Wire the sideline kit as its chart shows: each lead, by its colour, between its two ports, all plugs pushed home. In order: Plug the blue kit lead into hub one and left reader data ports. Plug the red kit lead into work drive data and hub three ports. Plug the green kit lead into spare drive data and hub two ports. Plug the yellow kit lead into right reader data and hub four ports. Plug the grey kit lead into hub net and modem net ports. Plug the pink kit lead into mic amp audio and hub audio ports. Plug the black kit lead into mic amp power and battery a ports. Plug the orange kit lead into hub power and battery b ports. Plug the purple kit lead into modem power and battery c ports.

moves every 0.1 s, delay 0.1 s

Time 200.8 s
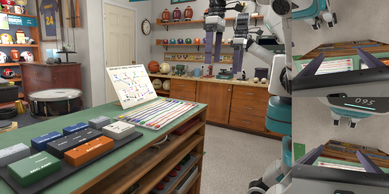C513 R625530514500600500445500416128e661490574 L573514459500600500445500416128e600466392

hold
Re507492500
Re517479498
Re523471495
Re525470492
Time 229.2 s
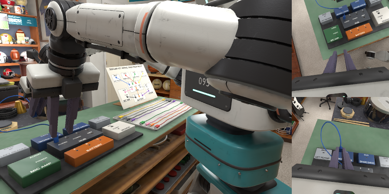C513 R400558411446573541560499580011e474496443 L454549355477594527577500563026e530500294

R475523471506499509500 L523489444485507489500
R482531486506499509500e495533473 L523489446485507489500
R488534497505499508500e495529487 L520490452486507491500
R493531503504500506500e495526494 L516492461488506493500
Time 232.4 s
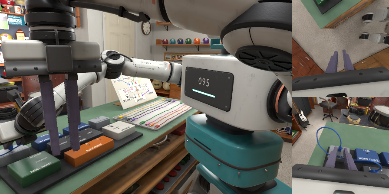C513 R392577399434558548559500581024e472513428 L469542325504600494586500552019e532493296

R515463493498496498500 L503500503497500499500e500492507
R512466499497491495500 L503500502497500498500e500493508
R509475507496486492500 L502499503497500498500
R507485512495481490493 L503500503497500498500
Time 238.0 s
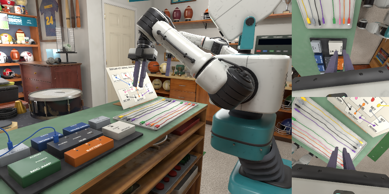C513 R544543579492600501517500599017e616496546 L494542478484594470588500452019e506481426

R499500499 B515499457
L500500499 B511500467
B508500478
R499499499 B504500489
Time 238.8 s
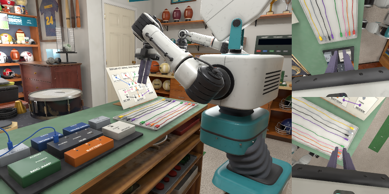C513 R560543589492600502529500596017e625496547 L498542496480594473581500441019e502481440

R501502500500499499504 L501501500
R505507498499493496500 L504507497499500501500
R510515496498487493500 L507515494498499502500
R514521496498482490500 L509521491496499502500
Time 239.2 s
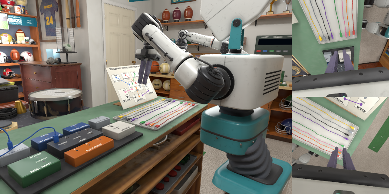C513 R561545589496600501523500597017e624497548 L499544495479594472581500441019e502481440

R516524495498479488500 L511524490496499503500
R516525494499478487495 L512525490496499503500
R517525494500478487500 L513525489496498503500
R518525495502478488500 L513525490496498502500
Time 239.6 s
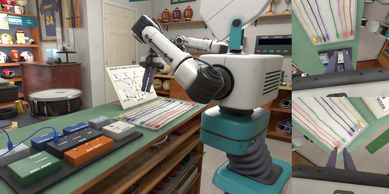C513 R568555587514599501491500600021e623500549 L504555491475591466582500443019e502484442

R518525495503478488500 L513525490496499502500
R517525494503478488500 L512524489496499503500
R516525494504478488500 L512525489496499503500
R516525494505478489500 L512525490496499502500e507507511
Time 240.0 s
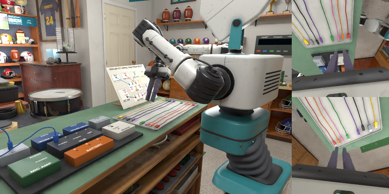C513 R575565585528595511462500593016e626502550 L508564487473588460583500444019e503486445

R517525494506478489500 L512525490496499502500
R517525494507478490500 L513525490496499503500
R517524495508479491500e513502501 L512524490496499503500
R515522495508481492500 L511522491496499502500
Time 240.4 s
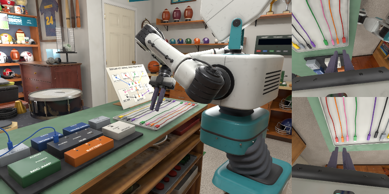C513 R583577582536587535430500572016e633505551 L515577482470583454584500445019e506492452

R512517496506485494500 L509518493497499502500
R507510497503492497500 L505510496
R502503499501497499500
hold
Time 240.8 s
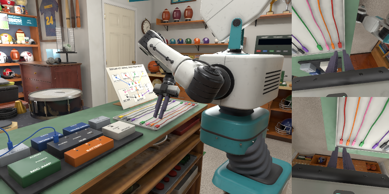C513 R587583581534581548418500558016e636506551 L518583480468581450584500446019e508494454

hold
R500508500500502500500 L499506499
R499515500 L499512497
R499517500499502500500 L499514497500501499500
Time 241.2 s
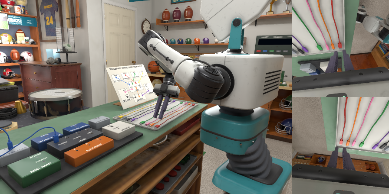C513 R587584581534581548419500558016e635506552 L518584480468581450584500446019e508495454

R499515499 L499512499
R500512500500501500500 L499509500
R500510500 L500508500
R500508500 L501508500
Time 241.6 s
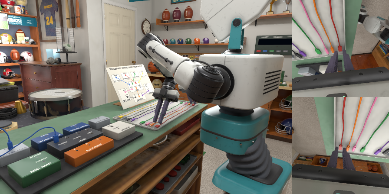C513 R587592581536581547420500560016e633510552 L517589479469581451584499446019e507498455

R500507500 L500506500
L500503500
hold
hold
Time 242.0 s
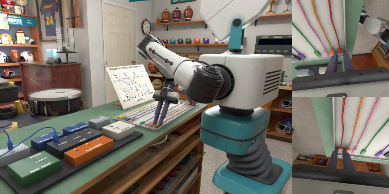C513 R587593581535581547420500560016e632510552 L517591479469581451584500446019e507499456

R500502500500500500483 L500501500500500500481
hold
hold
hold
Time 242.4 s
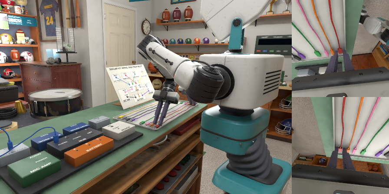C513 R587593581535581547420500560012e632510552 L517591479469581451584499446015e507499456

hold
hold
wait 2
L499499501
L499496501
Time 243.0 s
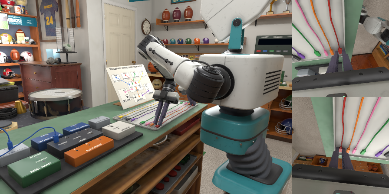C513 R587593581535581547420500560012e632510552 L518591479469581451584499446014e507499456

L498496502
L497499502
R500503500 L497502502
L499504501500500500514
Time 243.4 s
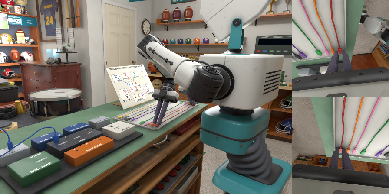C513 R587593581536581547420500560012e632510552 L516590479469581451584500446014e506498455

L500503500500500500505
hold
hold
hold
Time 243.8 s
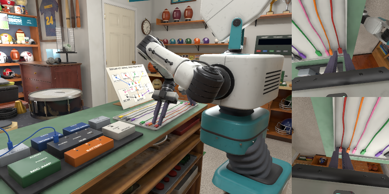C513 R587593581536581547420500560012e632510552 L516591479469581451584500446019e506499455

hold
hold
L500502501
L500504501
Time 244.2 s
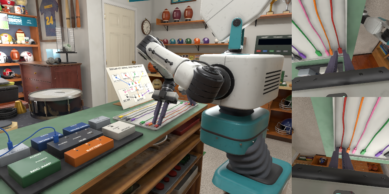C513 R587593581536581547420500560012e632510552 L516591479469581451584500446019e506499455

L500506500
L500505500
L500503500
hold
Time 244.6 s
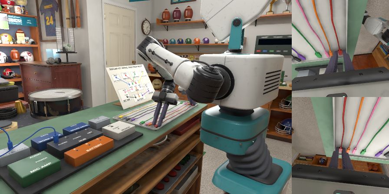C513 R587593581536581547420500560012e632510552 L516593479469581451584500446019e506500456

L500502501500500500480
hold
hold
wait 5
R499493499497500501500 L501496501501500499500
